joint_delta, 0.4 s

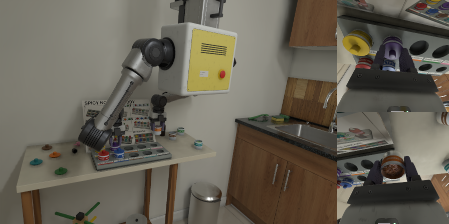R joints 58 24 -102 114 53 -80 106, 329 -43 115, 0 0 -100, -17 -98 0, 52. L joints 0 34 -31 117 29 -96 30, 328 234 71, 0 0 -100, -17 -98 0, 36. Torso joints 547. Base. Camera -695 699 537, 76 -61 -24, -61 -79 8

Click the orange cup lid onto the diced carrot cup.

R490346511397517470538496 L519560567511585482462500 T499 B500500500
